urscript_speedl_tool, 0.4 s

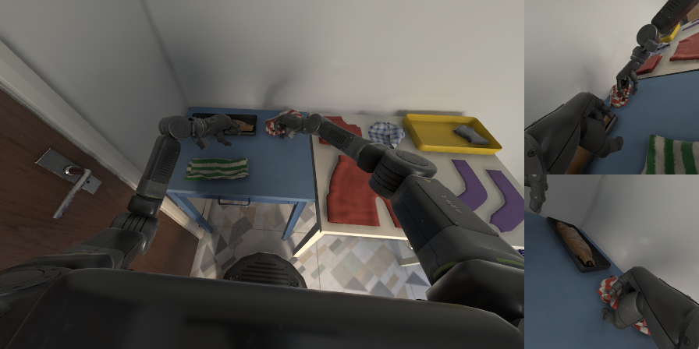R 75 567 593, -30 93 21, -49 -34 80, 15, tips 15 25 124, 15 68 125, 7 44 74, -10 40 66, -21 40 59. L -112 491 486, 33 92 20, -65 37 -66, 24, tips 15 -20 124, 15 -74 125, 6 -44 75, -10 -40 66, -21 -39 59. Base. Head 5 55. Camera 1373, 0 84 54, 100 0 0

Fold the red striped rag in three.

speedl(in_tool([0.006, 0.004, 0.002, 0.06, -0.33, -0.50]), a=5) # right
rq_move(231) # right
set_thumb([0.000, 0.012, -0.003]) # right
set_index([0.002, -0.014, -0.003]) # right
set_middle([-0.002, 0.002, 0.002]) # right
set_ring([0.000, 0.000, 0.000]) # right
set_little([0.000, 0.000, 0.000]) # right
speedl(in_tool([0.000, 0.000, 0.000, 0.00, 0.00, 0.00]), a=5) # left
rq_move(191) # left
set_thumb([0.000, 0.000, 0.000]) # left
set_index([0.000, 0.000, 0.000]) # left
set_middle([0.000, 0.000, 0.000]) # left
set_ring([0.000, 0.000, 0.000]) # left
set_little([0.000, 0.000, 0.000]) # left
set_base([0.000, 0.000, 0.000])
set_head([0.00, 0.00])
